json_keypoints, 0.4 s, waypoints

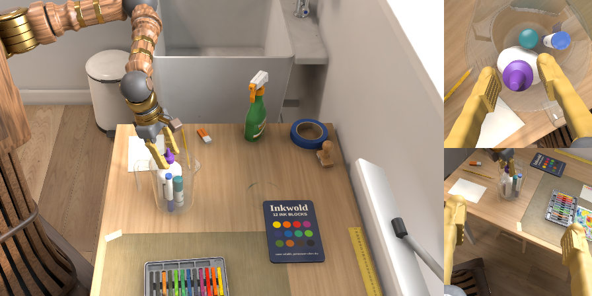R 377 -29 399, 37 79 -49, 87 -48 -11, 100. L 501 324 150, 31 12 -94, 36 -93 0, 40. Camera 1199 -274 1062, -47 54 -69, 74 68 3
{"right": {"points": [332.2, -123.8, 457.5, 324.3, -0.5, 405.1, 428.9, -57.9, 391.9]}, "left": {"points": [464.2, 309.4, 263.5, 512.3, 295.6, 150.3, 490.5, 351.8, 150.3]}}

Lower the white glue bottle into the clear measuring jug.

{"right": {"points": [332.2, -123.7, 457.7, 324.5, -0.4, 405.3, 429.0, -57.8, 392.2]}, "left": {"points": [449.1, 304.4, 305.6, 499.2, 284.8, 192.4, 473.1, 352.3, 192.3]}}
